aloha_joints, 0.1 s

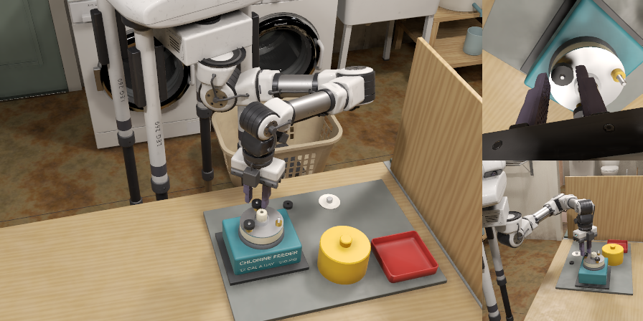R joints -45 100 70 123 70 100 156, 594 -120 155, 0 -1 -100, 85 52 -1, 31. Torso joints 593. Base. Camera 1411 -679 1110, -64 41 -65, 54 84 0
[-0.785, 1.747, 1.216, 2.151, 1.221, 1.752, 2.729, 0.28, 0.593, 0.000, 0.000, 0.000]

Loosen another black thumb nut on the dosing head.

[-0.781, 1.718, 1.220, 2.162, 1.243, 1.764, 2.851, 0.10, 0.593, 0.000, 0.000, 0.000]
